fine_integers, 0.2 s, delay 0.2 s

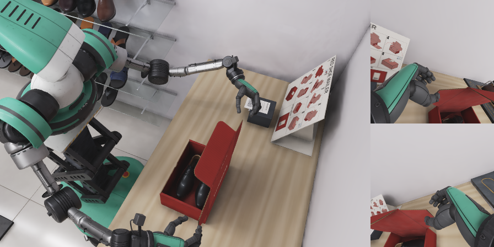R 674 -224 1047, 22 87 -43, 97 -25 -1, 35, tips 15 22 125, 21 72 125, 4 72 125, -12 73 121, -27 75 109. L 689 277 1049, 15 -89 -42, -99 -17 1, 35, tips 15 -22 124, 21 -72 126, 4 -72 126, -12 -73 122, -27 -75 109. Base. Camera 774 -507 1952, -25 55 -80, 91 42 1
67351,-22418,104720,-17540,-13529,-10904,3522,1504,2186,12484,2095,7212,12513,407,7204,12509,-1231,7276,12125,-2741,7453,10927,68866,27738,104863,16709,-14075,10595,3500,1480,-2199,12445,2114,-7166,12573,427,-7232,12556,-1242,-7260,12167,-2750,-7463,10926,0,0,0

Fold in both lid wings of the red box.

68061,-20533,103835,-18075,-13075,-11378,2852,1507,2869,12325,2095,7055,12512,406,7052,12511,-1231,6926,12125,-2741,7103,10927,69002,25782,103879,17500,-13418,11096,2691,1530,-2649,12395,2114,-6816,12523,427,-6932,12506,-1242,-6860,12167,-2750,-7113,10926,5,3,0
